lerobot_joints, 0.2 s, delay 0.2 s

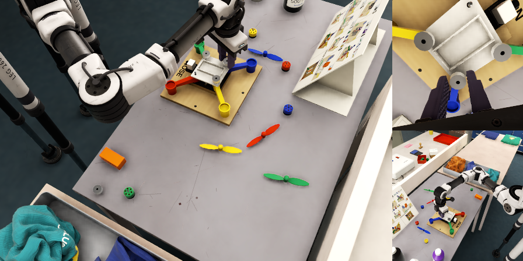R joints 35 90 -86 112 91 -94 -169, 666 168 87, 0 0 -100, -92 40 0, 27. Torso joints 539. Base. Camera 965 -440 896, -29 40 -87, 87 48 -7
{"j1.pos": 34.6, "j2.pos": 89.5, "j3.pos": -86.0, "j4.pos": 112.5, "j5.pos": 91.1, "j6.pos": -93.9, "j7.pos": -168.6, "grip.pos": 24, "t1.pos": 538.6, "forward.pos": 0.0, "left.pos": 0.0, "turn_left.pos": 0.0}

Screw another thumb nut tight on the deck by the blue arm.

{"j1.pos": 34.6, "j2.pos": 89.4, "j3.pos": -85.9, "j4.pos": 112.5, "j5.pos": 91.0, "j6.pos": -94.0, "j7.pos": -164.0, "grip.pos": 0, "t1.pos": 538.5, "forward.pos": 0.2, "left.pos": 0.0, "turn_left.pos": 0.0}
